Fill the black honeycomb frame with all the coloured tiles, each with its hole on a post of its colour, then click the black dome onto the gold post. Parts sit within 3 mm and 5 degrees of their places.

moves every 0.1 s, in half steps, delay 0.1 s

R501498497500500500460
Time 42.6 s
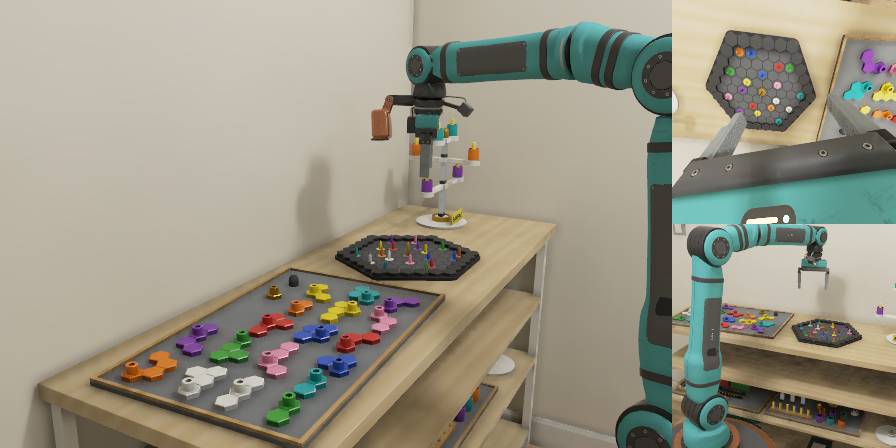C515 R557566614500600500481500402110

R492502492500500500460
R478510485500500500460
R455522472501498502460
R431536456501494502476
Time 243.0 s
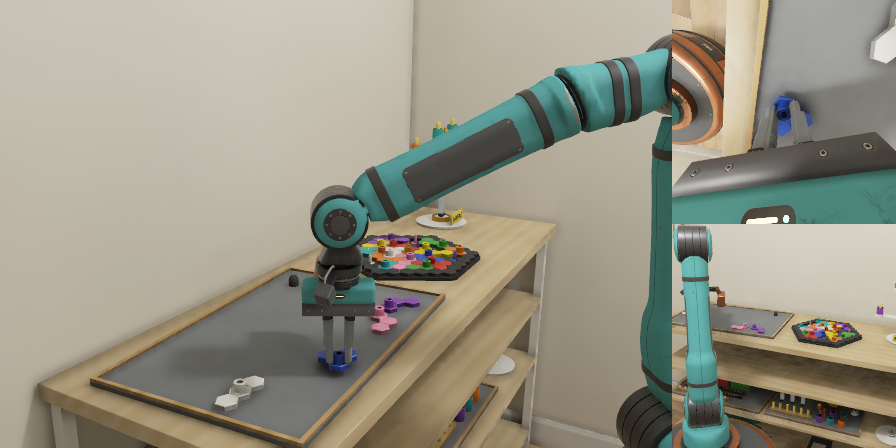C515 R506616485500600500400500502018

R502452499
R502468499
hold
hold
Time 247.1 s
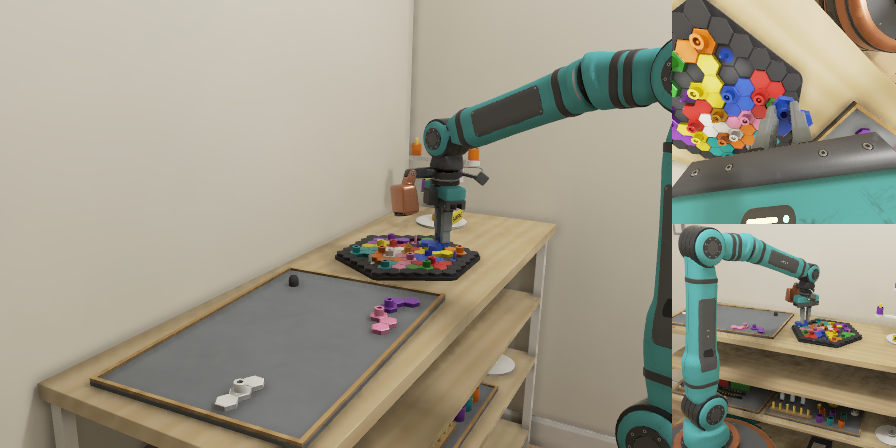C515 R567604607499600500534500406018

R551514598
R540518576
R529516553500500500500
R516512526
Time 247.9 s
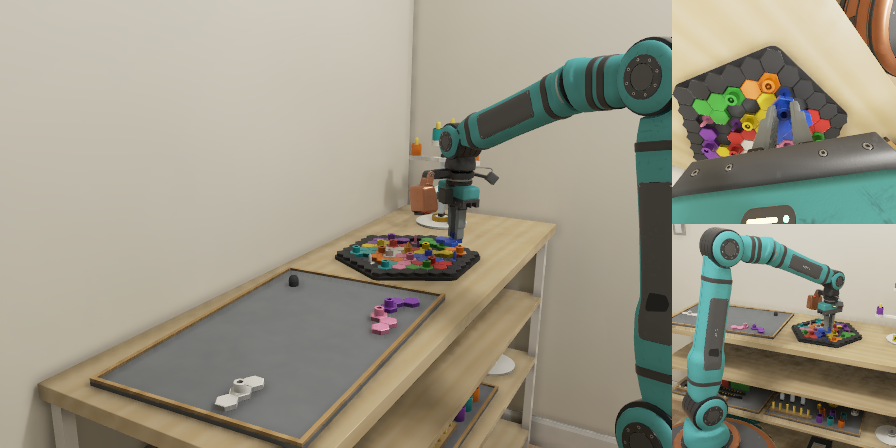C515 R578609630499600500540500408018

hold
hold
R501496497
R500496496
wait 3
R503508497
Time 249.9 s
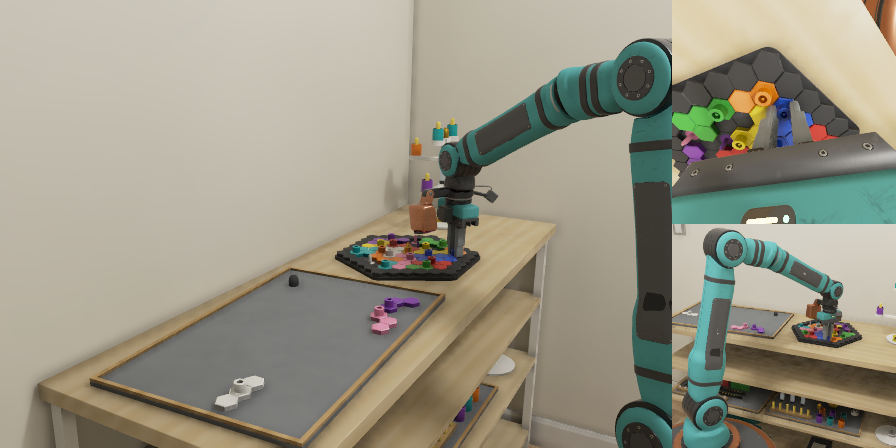C515 R579620630500600500540500408017

hold
R501500497500500500510
R501500497500500500508
hold
hold
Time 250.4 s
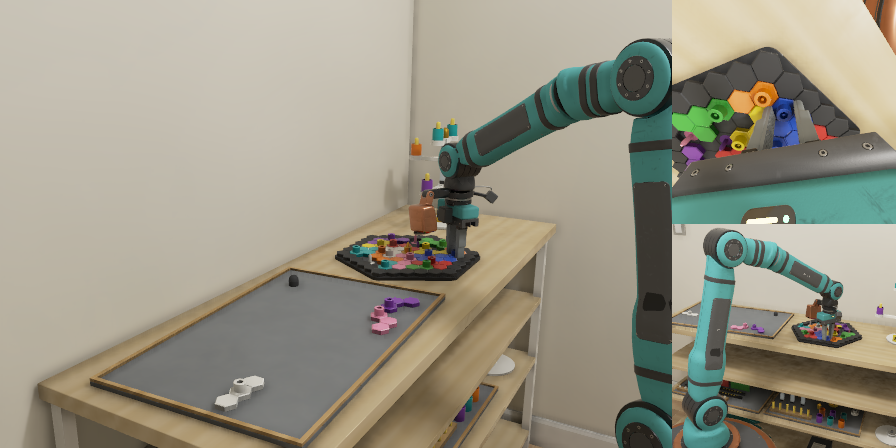C515 R579621629500600500540500408025

R502488499
R501472497
R499458494
R495450489
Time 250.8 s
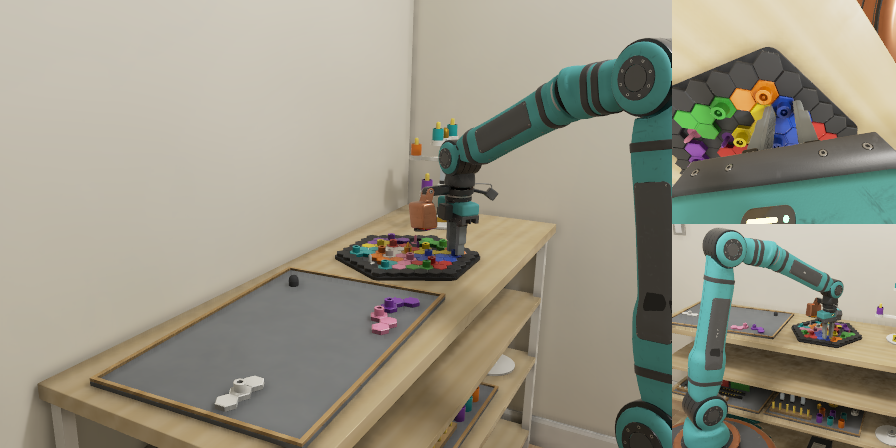C515 R579618629500600500540500408025

R485452471500500500510
R471454447
R458466423
R449478407500502500500
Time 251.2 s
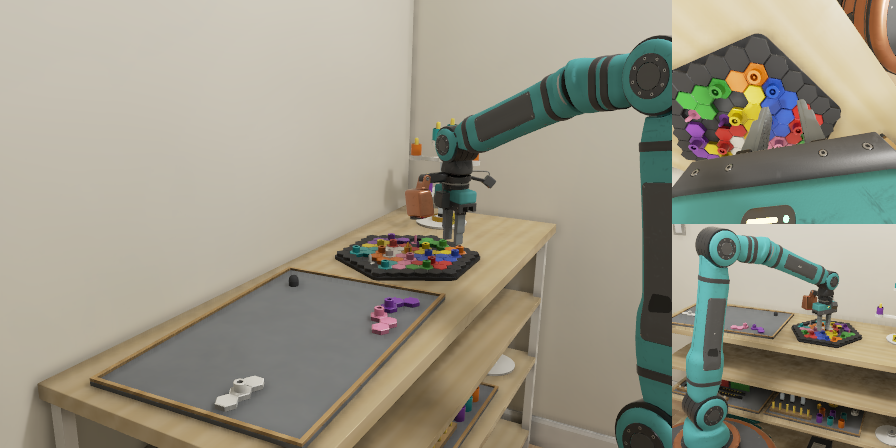C515 R575609623500600500540500408035

R445492398
R442498397500504500500
R444502396
R442500397
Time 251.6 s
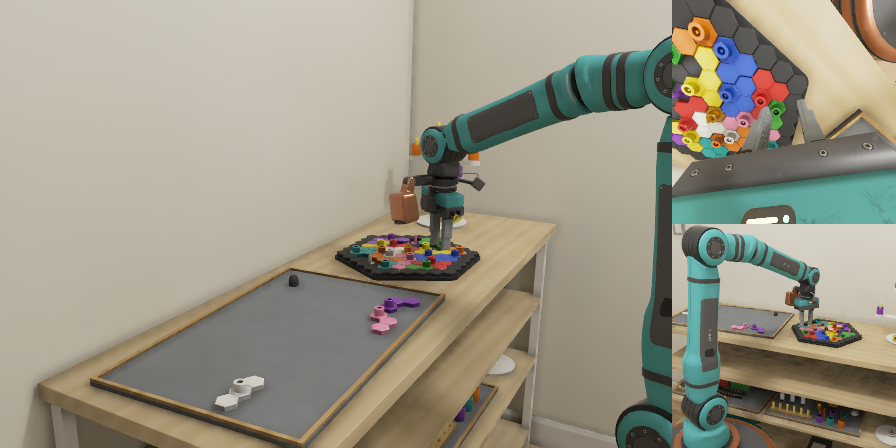C515 R564608604500600500538500407035

R444500396498502501500
R442496397498504501500
R442496397
R441494395499504503500
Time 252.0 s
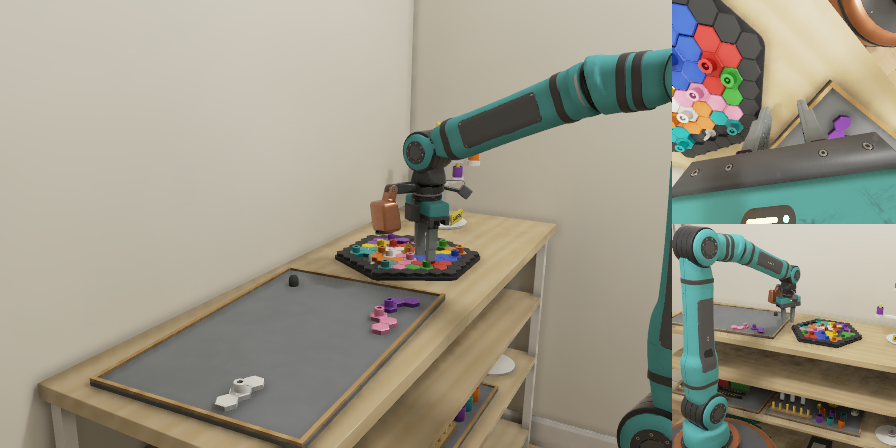C515 R553608585501600500536500407035

R441494395
R441494395
R443496398500502500500
R444500402
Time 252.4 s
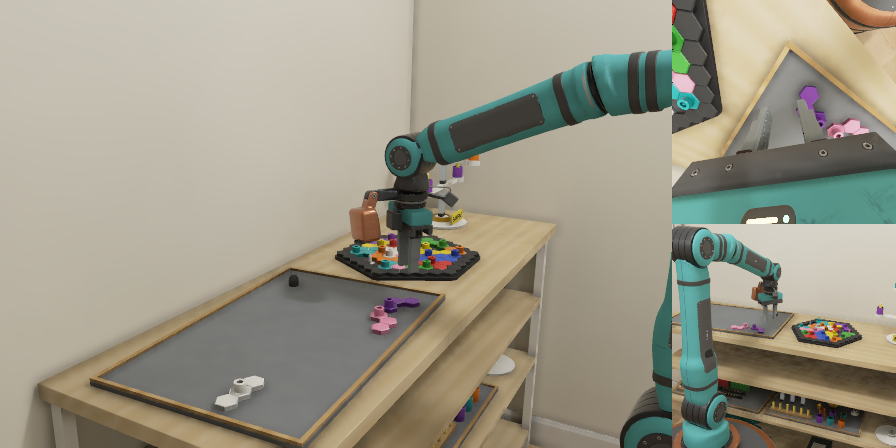C515 R541607565500600500535500406035

R453506418
R467512440
R480514463
R489510481
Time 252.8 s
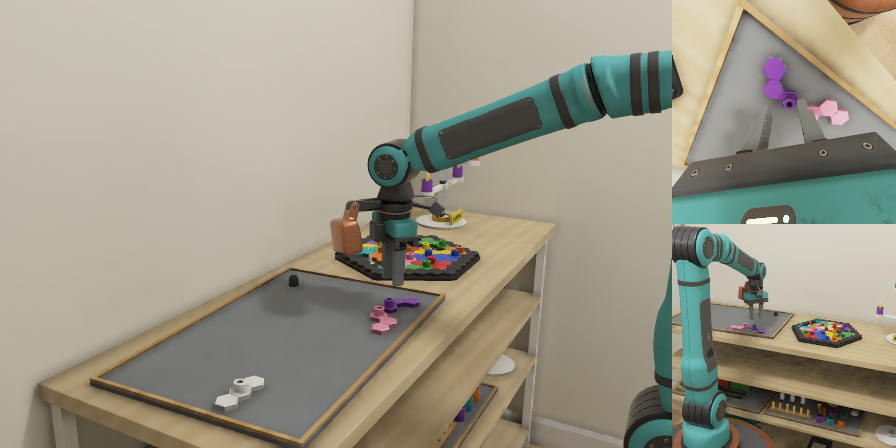C515 R533609551501600501534501406035

R497506493
R501502497
hold
hold
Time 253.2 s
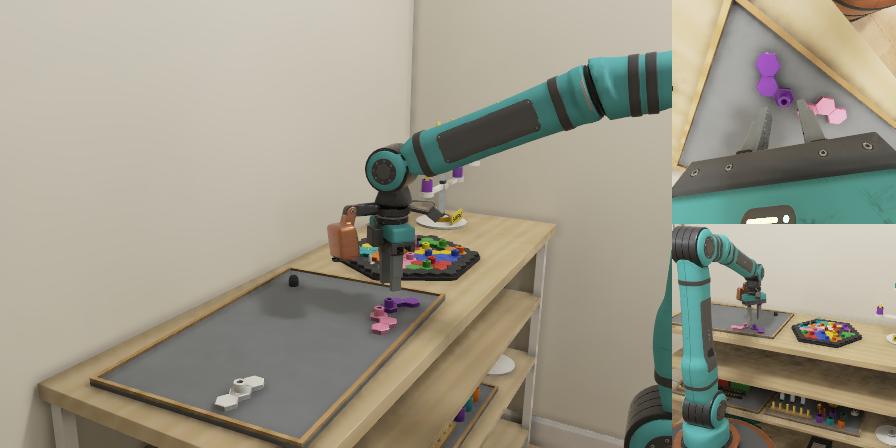C515 R532611549500600500534500406035

hold
hold
R503498501
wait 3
R501508497
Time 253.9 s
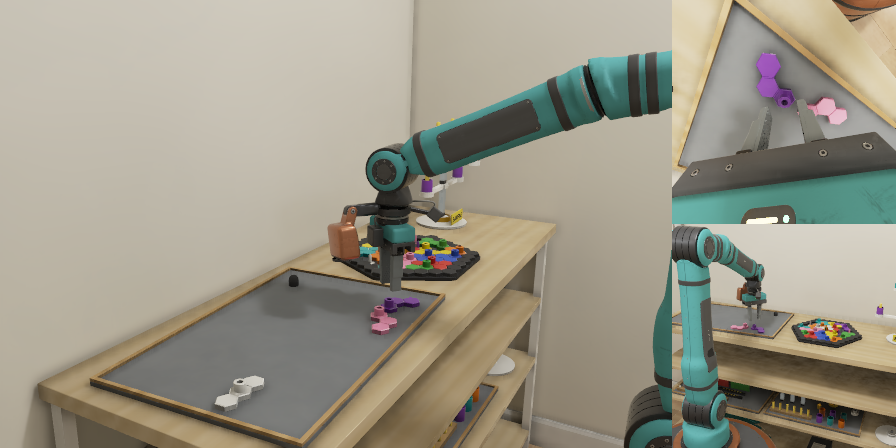C515 R532611550500600500534500406035

R499520498
R499532498
R500536500
R502532499
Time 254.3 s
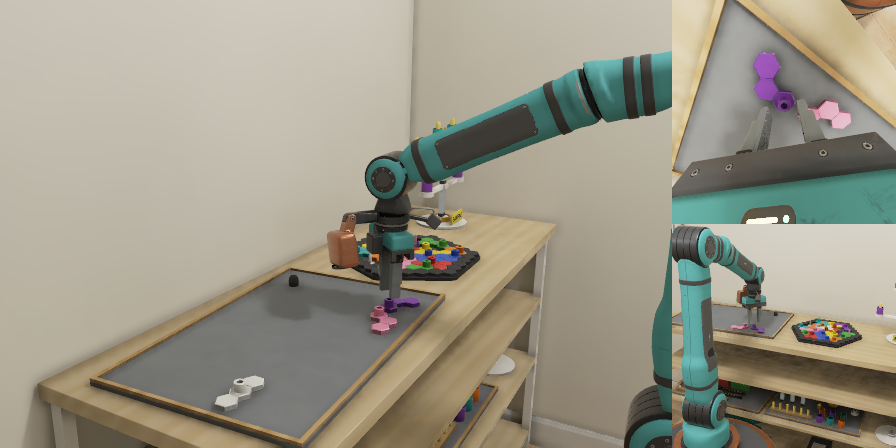C515 R532615549500600500534500406035

R502524499
R501514497
R501508497
hold
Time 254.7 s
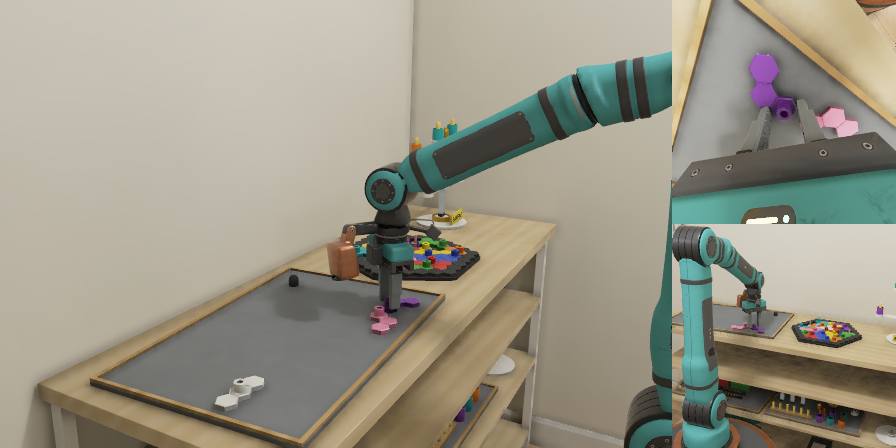C515 R532620549500600500534500406035

hold
hold
R502498499500500500464
hold
hold
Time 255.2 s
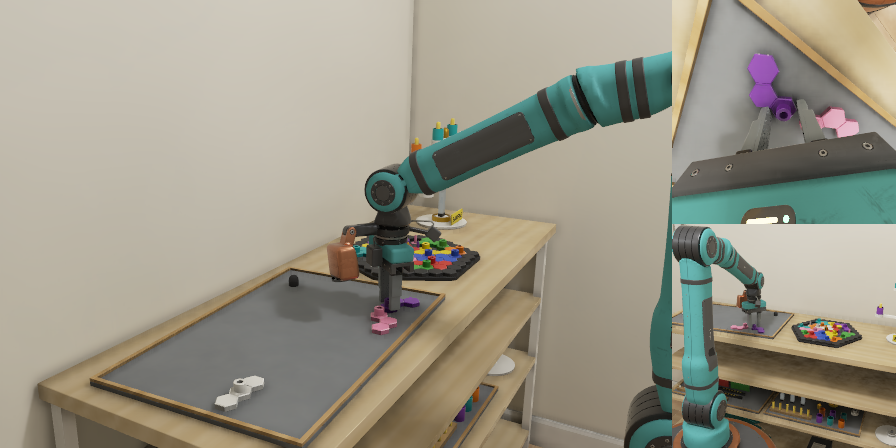C515 R532620549500600500534500406029

hold
R500494500
R500486500
R502474499
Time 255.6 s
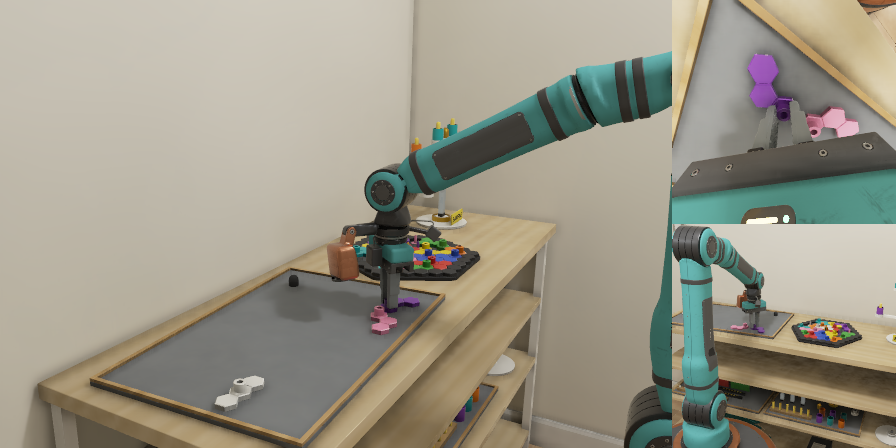C515 R532620549500600500534500406017

R502458499
R504450498
R502448499
R502460499
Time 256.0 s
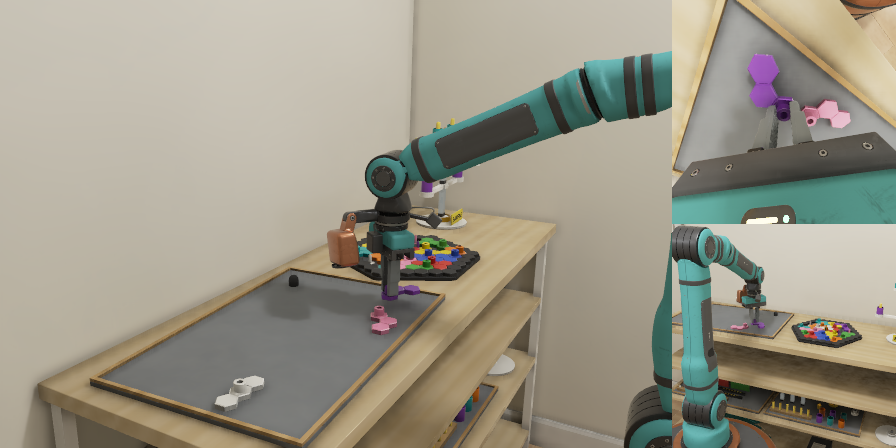C515 R532613549500600500534500406017

R500478500
hold
hold
hold
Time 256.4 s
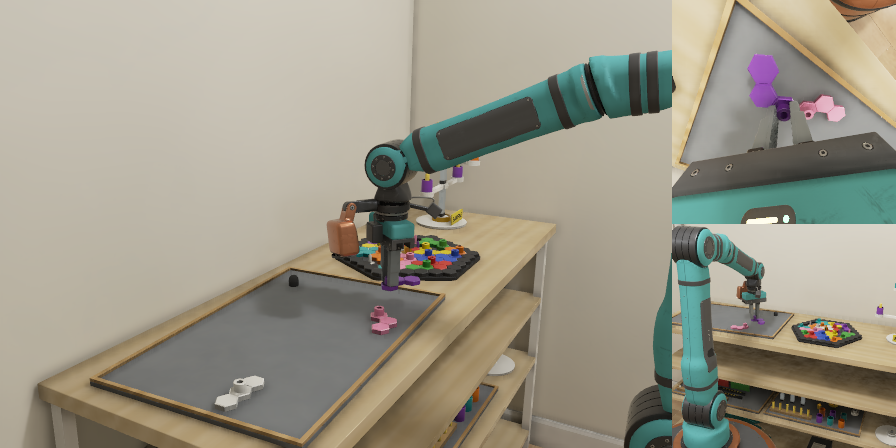C515 R532609550500600500534500406017

R506488513
R510480533
R520476566499506503500
R527478593500514500500
R531482606500526500500
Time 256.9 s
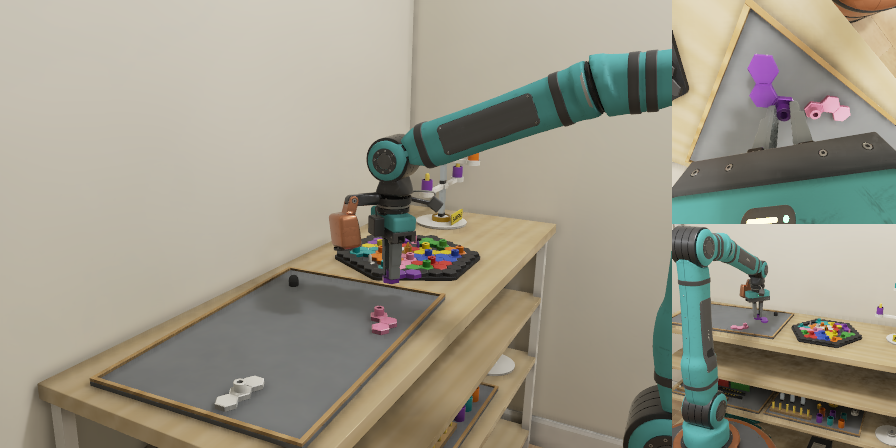C515 R533606555500600500533500406017

R530486609502536499500
R529490607502542499500
R530490605502542499500
R529494603502542499500
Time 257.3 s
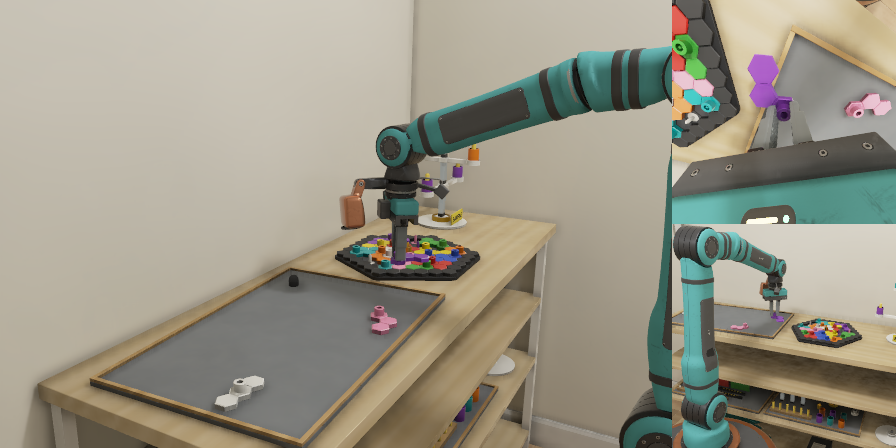C515 R539604576499600499512499401017

R529494601502542499500
R529496601502544499500
R527496602502544499500
R529498603502544499500
